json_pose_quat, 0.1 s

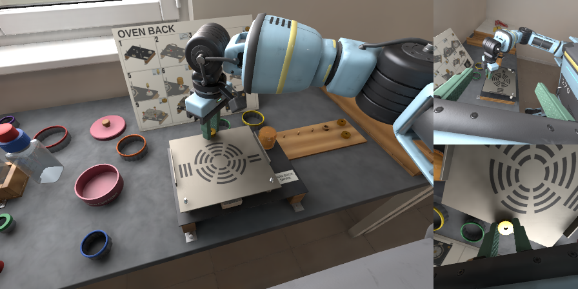R 567 -99 908, 0 0 -100, -64 77 0, 24. L 499 209 1220, 0 -95 -33, -100 0 0, 110. Base. Head -14 49. Camera 198 -19 1285, 64 -16 -75, -25 -97 0
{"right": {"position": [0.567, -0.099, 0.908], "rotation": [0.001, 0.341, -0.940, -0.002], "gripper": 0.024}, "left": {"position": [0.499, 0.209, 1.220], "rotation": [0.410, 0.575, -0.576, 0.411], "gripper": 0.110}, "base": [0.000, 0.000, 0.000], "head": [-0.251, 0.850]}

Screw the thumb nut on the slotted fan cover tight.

{"right": {"rotation": [0.001, 0.132, -0.991, -0.002], "gripper": 0.000}}
